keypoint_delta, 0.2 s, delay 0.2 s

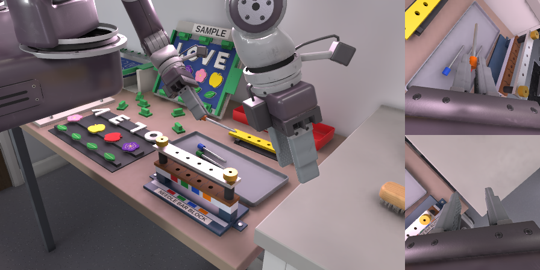R 134 256 388, 33 94 -4, 29 -14 -95, 42. L -2 345 745, 53 64 -55, -36 -42 -83, 13. Base. Camera 1239, 0 48 88, 100 -1 0

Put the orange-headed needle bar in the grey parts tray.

R500500500 L493581550498504502515476486 B500500500
